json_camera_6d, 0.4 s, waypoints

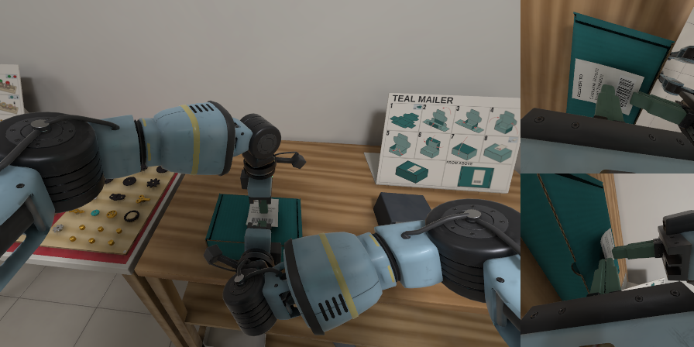R 4 125 565, 8 -34 94, 2 -94 -34, 0. L 9 86 603, 7 76 64, -8 65 -76, 0. Base. Head 6 40. Camera 1365, 0 -77 -64
{"right": {"position": [0.004, 0.125, 0.565], "rotation": [-0.996, -0.047, 0.073, 0.020, -0.940, -0.340], "gripper": 0.000}, "left": {"position": [0.009, 0.086, 0.603], "rotation": [0.995, 0.001, -0.103, -0.080, 0.646, -0.759], "gripper": 0.000}, "base": [0.000, 0.000, 0.000], "head": [0.106, 0.699]}

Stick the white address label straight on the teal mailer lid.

{"right": {"position": [0.003, 0.125, 0.565], "rotation": [-0.996, -0.047, 0.072, 0.019, -0.938, -0.347], "gripper": 0.012}, "left": {"position": [0.009, 0.109, 0.620], "rotation": [0.994, -0.003, -0.112, -0.083, 0.651, -0.755], "gripper": 0.000}, "base": [0.000, 0.000, 0.000], "head": [0.105, 0.699]}
